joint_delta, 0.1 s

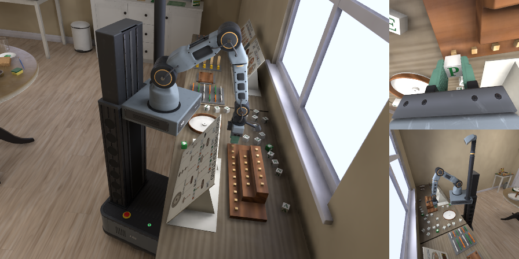R joints -18 46 120 1 14 -1, 405 110 77, -1 0 -100, 32 -95 0, 27. Torso joints 589. Base. Camera 568 -1042 959, -25 76 -60, 92 38 10

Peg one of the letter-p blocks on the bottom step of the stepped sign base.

R500526492500482495492
